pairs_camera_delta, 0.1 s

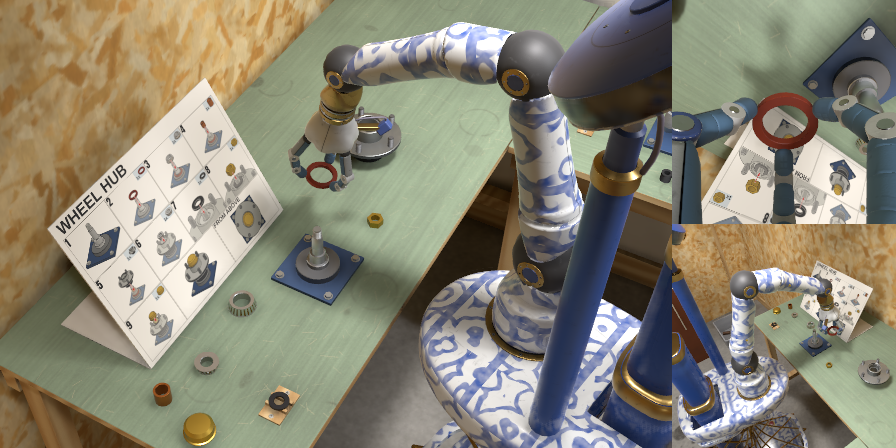R -24 -94 1741, -16 59 79, -36 71 -61, 53, tips 0 -33 147, 30 18 146, -30 17 147. Base. Camera 2203, 0 -69 -73

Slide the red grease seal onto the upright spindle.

position x=+1 y=+36 z=-40 rotation rx=-5.0 ry=+3.7 rz=-5.6 grip=-15 thumb thumb_x=+0 thumb_y=+3 thumb_z=+0 index index_x=-3 index_y=-2 index_z=-1 middle middle_x=+4 middle_y=-2 middle_z=-1
